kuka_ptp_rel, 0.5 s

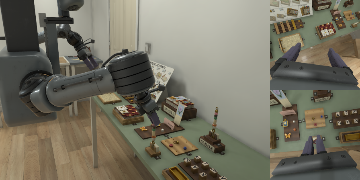R joints 123 52 -114 130 -71 -11 -16, 479 -225 151, 48 3 -88, 5 -100 0, 15. L joints 58 110 -28 132 -66 29 -75, 369 386 279, 48 -33 -81, -50 -86 5, 94. Torso joints 379. Base. Camera 35 -955 572, 40 86 -31, 91 -42 2

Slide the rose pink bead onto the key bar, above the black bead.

R: PTP_REL {A1 -0.02, A2 -0.05, A3 0.08, A4 -0.35, A5 -0.01, A6 0.60, A7 -0.22}
R: GRIP(25.5)
